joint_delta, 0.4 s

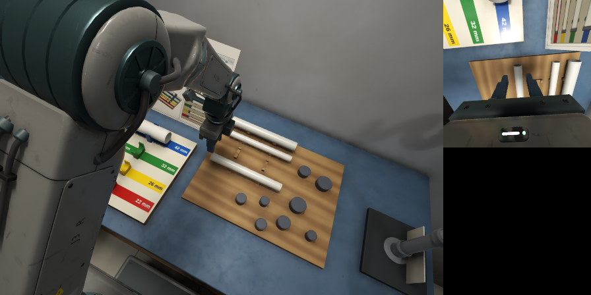R joints 2 36 1 101 -1 42 -92, 580 -15 915, 0 0 -100, 100 1 0, 39. Torso joints 536. Base. Camera 209 -158 1493, 53 17 -83, 43 -90 9

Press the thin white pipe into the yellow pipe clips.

R546528502489496483458500 B500500500
